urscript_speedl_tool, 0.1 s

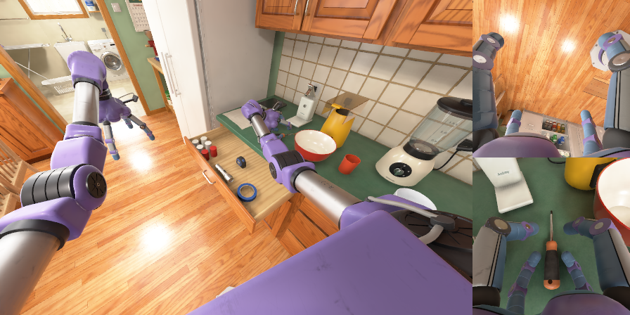R 282 550 814, 77 59 25, -23 62 -75, 66, tips 0 -43 179, 43 0 179, 0 42 179, -43 0 179. L -482 417 538, -6 100 -4, 97 7 23, 195, tips 0 110 179, 110 0 179, 0 -110 179, -110 0 179. Camera 791, 0 70 71, 100 0 0

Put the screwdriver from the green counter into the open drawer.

speedl(in_tool([-0.036, 0.041, 0.054, 0.00, 0.00, 0.00]), a=5) # right
rq_move(169) # right
set_thumb([0.000, 0.000, 0.000]) # right
set_index([0.000, 0.000, 0.000]) # right
set_middle([0.000, 0.000, 0.000]) # right
set_ring([0.000, 0.000, 0.000]) # right
speedl(in_tool([0.000, 0.000, 0.000, 0.00, 0.00, 0.00]), a=5) # left
rq_move(0) # left
set_thumb([0.000, 0.000, 0.000]) # left
set_index([0.000, 0.000, 0.000]) # left
set_middle([0.000, 0.000, 0.000]) # left
set_ring([0.000, 0.000, 0.000]) # left
